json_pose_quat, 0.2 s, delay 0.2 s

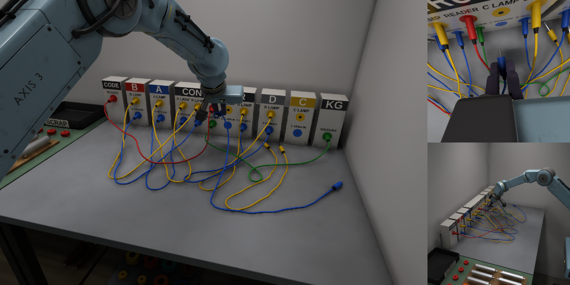R 772 -149 947, 49 -4 -87, 4 -100 7, 11. Base. Camera 40 -319 1238, 86 21 -47, 25 -97 1
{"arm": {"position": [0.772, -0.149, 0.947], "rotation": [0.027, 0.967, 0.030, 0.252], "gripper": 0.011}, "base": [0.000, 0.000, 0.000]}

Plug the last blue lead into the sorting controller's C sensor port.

{"arm": {"position": [0.806, -0.154, 0.910], "rotation": [0.034, 0.968, 0.015, 0.249], "gripper": 0.000}}
